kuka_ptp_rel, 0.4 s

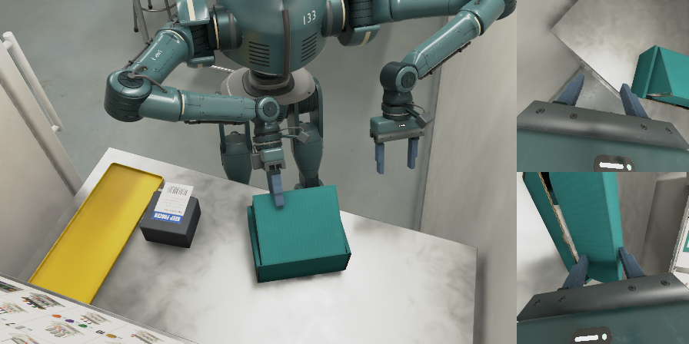R joints 104 31 -115 129 -138 80 20, 460 -92 147, 72 0 -69, 69 -1 72, 57. L joints 125 50 -123 127 -105 65 79, 457 195 192, 49 -1 -87, -1 -100 0, 66. Torso joints 445. Base. Camera 1003 -237 1005, -59 11 -80, 20 98 -1

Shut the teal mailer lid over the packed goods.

R: PTP_REL {A1 -0.33, A2 0.07, A3 -0.31, A4 0.22, A5 -1.18, A6 0.07, A7 0.44}
R: GRIP(56.2)
